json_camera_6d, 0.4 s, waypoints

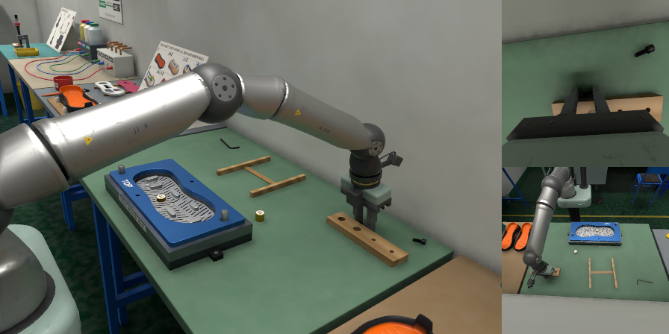R 271 134 988, 13 84 52, 55 38 -75, 28. Base. Camera 538, 4 -91 -42
{"arm": {"position": [0.271, 0.134, 0.988], "rotation": [0.827, -0.381, 0.414, 0.548, 0.376, -0.747], "gripper": 0.028}, "base": [0.000, 0.000, 0.000]}

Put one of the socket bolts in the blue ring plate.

{"arm": {"position": [0.271, 0.126, 0.984], "rotation": [0.825, -0.384, 0.414, 0.548, 0.366, -0.752], "gripper": 0.001}, "base": [0.000, 0.000, 0.000]}
